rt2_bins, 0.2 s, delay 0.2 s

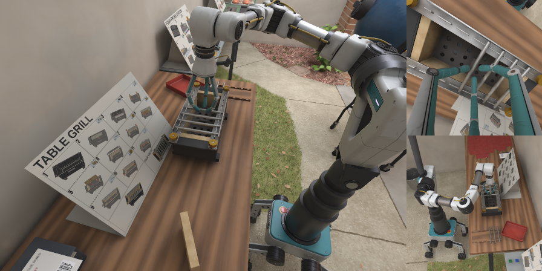R 559 -6 997, 0 0 -100, -13 99 0, 24, tips 0 -19 200, 16 10 199, -16 9 199. Base. Camera 362 583 1462, 22 -68 -70, -94 -34 3

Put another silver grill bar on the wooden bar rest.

0 128 128 128 128 128 128 219 128 128 128 128 128 128 128 128 128 128 128 128
